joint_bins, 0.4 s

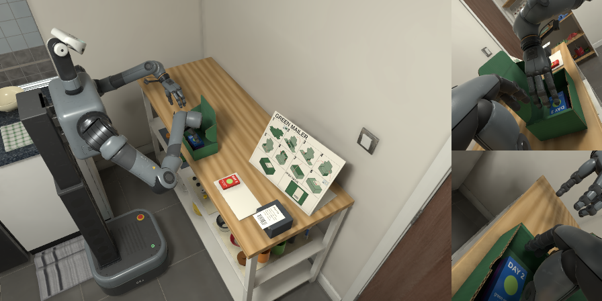R joints 29 37 -43 111 60 -64 -38, 519 -17 942, 23 2 -97, 1 100 2, 96, tips 16 -12 122, 29 104 124, 6 106 125, -18 106 121. L joints 10 44 -6 116 89 -70 -43, 514 169 1019, 11 -33 -94, -30 89 -35, 83, tips 17 3 124, 28 -96 124, 6 -96 125, -13 -40 66. Torso joints 745. Base. Camera 48 -1223 2113, 34 62 -71, 87 -49 0

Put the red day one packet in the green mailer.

101 167 158 165 154 123 118 255 128 128 128 128 128 128 128 128 128 128 128 128 128 128 128 128 128 128 128 221 128 128 128 128 128 128 128 128 128 128 128 128 128 128 128 128
